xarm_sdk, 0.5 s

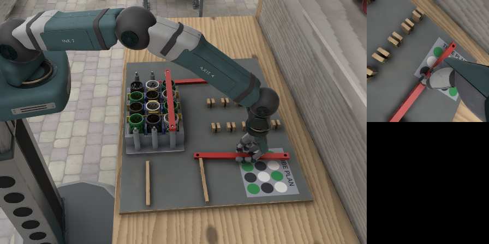R 605 -287 38, -57 19 -80, 76 -25 -60, 0, tips 35 57 115, 21 42 64, 5 49 121. Base. Camera 262 -868 843, 20 67 -71, 96 -26 2
arm.set_servo_cartesian([604.6, -287.0, 37.5, -143.1, 0.0, 71.9])
arm.set_gripper_position(0)
arm.move_thumb(34.6, 56.9, 115.0)
arm.move_index(20.9, 42.0, 63.5)
arm.move_middle(4.7, 48.9, 120.7)
base.move(0.0, 0.0, 0.0)

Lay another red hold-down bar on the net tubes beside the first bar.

arm.set_servo_cartesian([602.0, -282.7, 134.0, -143.2, 0.0, 73.5])
arm.move_thumb(30.3, 54.6, 116.1)
arm.move_index(20.8, 41.2, 64.1)
arm.move_middle(4.8, 48.5, 120.1)
base.move(-0.1, 0.0, 0.0)
